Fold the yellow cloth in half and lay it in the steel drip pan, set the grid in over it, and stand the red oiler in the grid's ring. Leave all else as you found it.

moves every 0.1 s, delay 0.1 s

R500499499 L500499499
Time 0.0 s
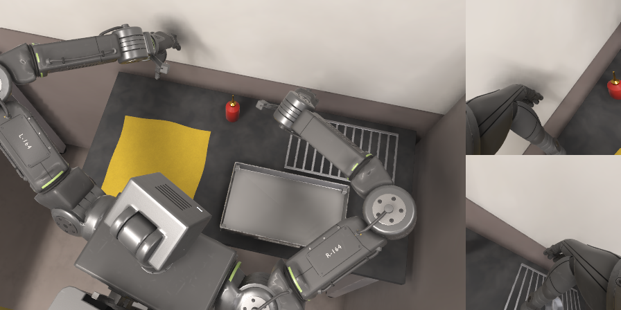C568 R543764389500600500545500589081t513490603i518589604m503590605r489590602l476588586e575709306 L460750419500600500455500411081t513510603i518411604m503410605r489410602l476412586e383690364

B495498506
B484492519
B470484537
B460478549
B457477552
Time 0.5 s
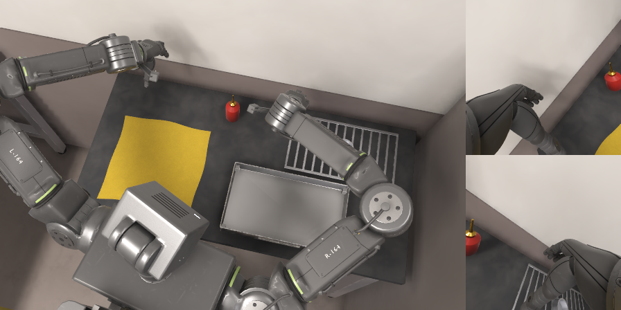C568 R535764387500600499539501592081t513490603i518589604m503590605r489590602l476588586e574709305 L450750410500600499461499408081t513510603i518411604m503410605r489410602l476412586e378690353

B463480544
B476487529
hold
hold
hold
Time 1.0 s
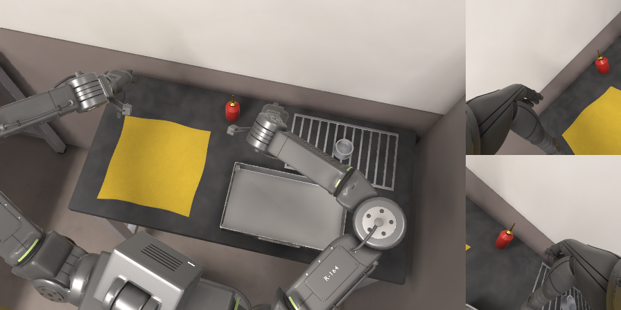C568 R524764378500600500529500596081t513490603i518589604m503590605r489590602l476588586e570709302 L437750393500600500471500404081t513510603i518411604m503410605r489410602l476412586e371690325

hold
hold
hold
hold
hold
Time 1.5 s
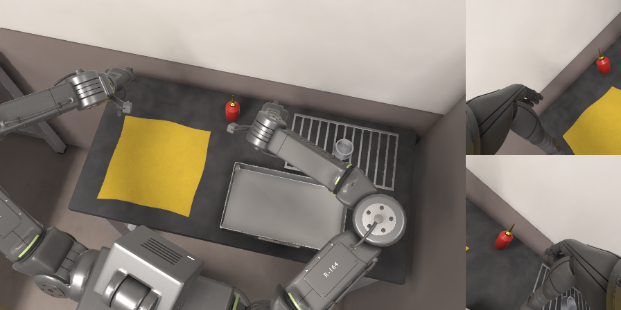C568 R523764378500600500529500596081t513490603i518589604m503590605r489590602l476588586e570709302 L436749393500600500471500404081t513510603i518411604m503410605r489410602l476412586e370690325

hold
hold
hold
hold
R500497499 L500497499
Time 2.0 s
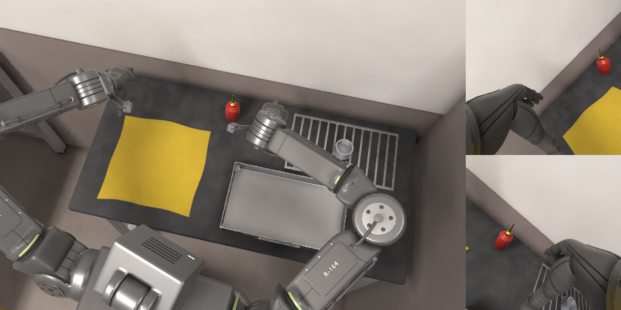C568 R523764378500600500529500596081t513490603i518589604m503590605r489590602l476588586e570709302 L436750393500600500471500404081t513510603i518411604m503410605r489410602l476412586e370690325

R500493499e500494501 L500492499e501493502
R500487499e500488501 L500487499e501487501
R500481499e500482501 L500481499e501480502
R500477499e499477501 L500477498e502477502
R500472499e499474501 L501472499e502474501
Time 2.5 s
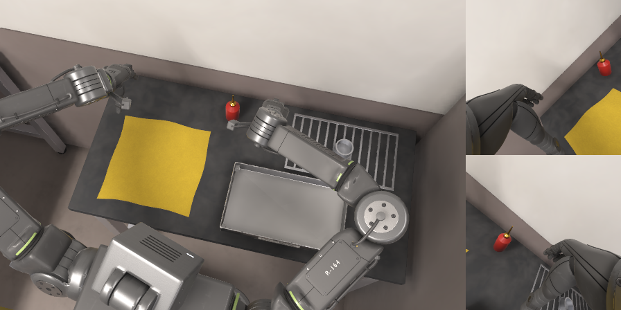C568 R523760379500600500529500596081t513490603i518589604m503590605r489590602l476588586e570706302 L436745393500600500471500404081t513510603i518411604m503410605r489410602l476412586e370687325

R500468499e499472500 L500468499e501472500
R500467499e500471500 L500466499e501472500
R501469499e500472500 L500468498e501472501
R501470498e500472500 L500470498e501472501
R501471499e500473500 L500471499e502472501
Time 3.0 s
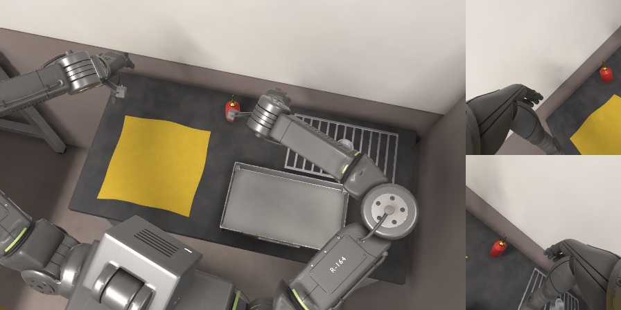C568 R523747379500600500529500596081t513490603i518589604m503590605r489590602l476588586e570694302 L436733393500600500471500404081t513510603i518411604m503410605r489410602l476412586e370676325

R500472499e500474501 L500473499e502473501
R500474499e499475501 L500474499e502474502
R500475498e500475501 L500475499e501474502
R500473498e500474501 L500473499e501473502
R500471499e500472501 L500471498e501472502
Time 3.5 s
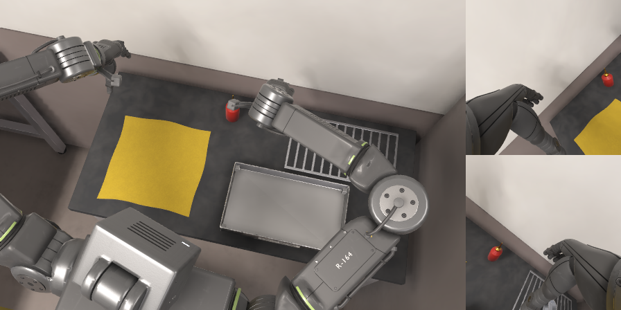C568 R523736379500600500529500596081t513490603i518589604m503590605r489590602l476588586e570684302 L436722393500600500471500404081t513510603i518411604m503410605r489410602l476412586e370665325

R500470499e499471501 L501470498e501471501
R500471499e499472501 L501471498e501472501
R500472499e499473501 L500472499e502473501
R500473499e500475501 L500473499e501474501
R500473499e500475501 L500473499e501474502
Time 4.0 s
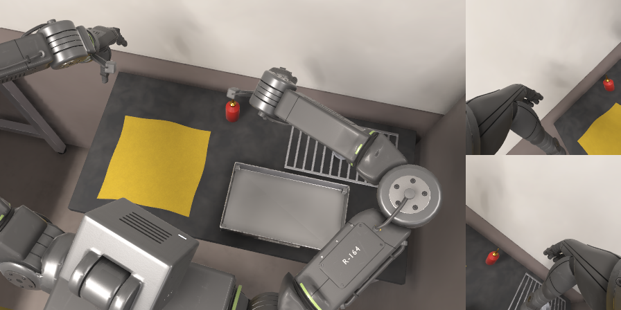C568 R523725379500600500529500596081t513490603i518589604m503590605r489590602l476588586e570672302 L436710393500600500471500404081t513510603i518411604m503410605r489410602l476412586e370653325

R500472498e500474501 L500472499e501473502
R501473498e500473501 L500472498e501472502
R501472498e500472501 L500471498e502471501
R500472499e499472501 L500471498e502471501
R500471499e499472501 L500471499e502472501
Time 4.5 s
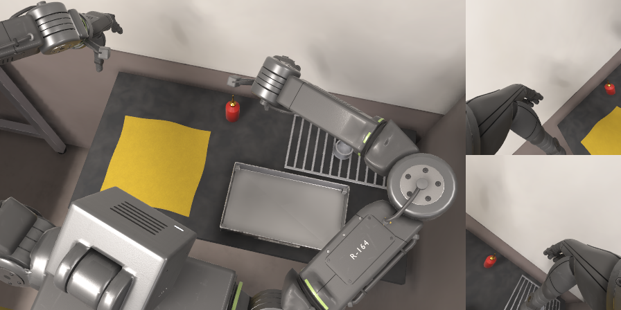C568 R523714379500600500529500596081t513490603i518589604m503590605r489590602l476588586e570661302 L436699393500600500471500404081t513510603i518411604m503410605r489410602l476412586e370642325

R500473499e499474501 L500473499e502473502
R500473499e500474501 L500474499e501474502
R500473498e500474501 L500473498e501473502
R500472498e500473501 L501472498e501472502
R500471498e500472501 L501471498e502471502
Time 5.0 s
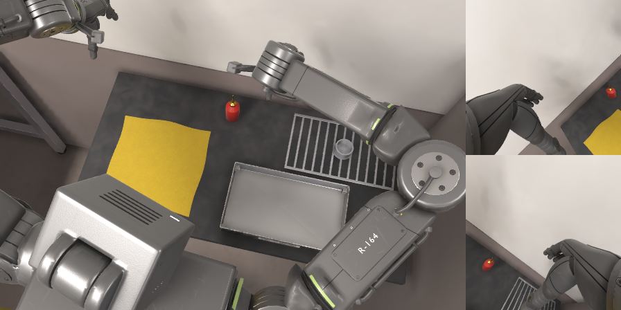C568 R523701379500600500529500596081t513490603i518589604m503590605r489590602l476588586e570647302 L436687393500600500471500404081t513510603i518411604m503410605r489410602l476412586e370629325

R501470498e499472501 L501470498e502471502
R501470499e499472501 L500470499e502472501
R501472499e499474501 L500472499e501473501
R500476499e499475502 L500476499e501474502
R500480499e500477502 L500480498e501475503
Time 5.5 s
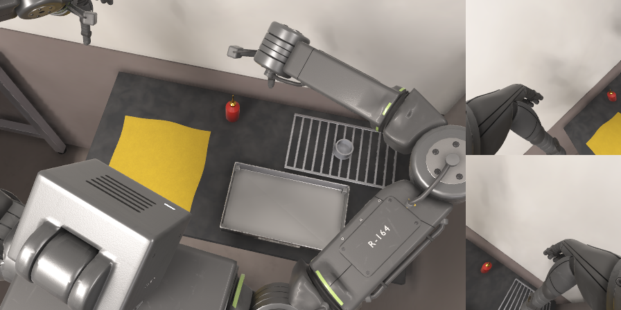C568 R523691379500600500529500596081t513490603i518589604m503590605r489590602l476588586e570638302 L436677393500600500471500404081t513510603i518411604m503410605r489410602l476412586e370620325

R500486498e500483502 L500486498e501481503
R500491498 L500491498
hold
hold
hold
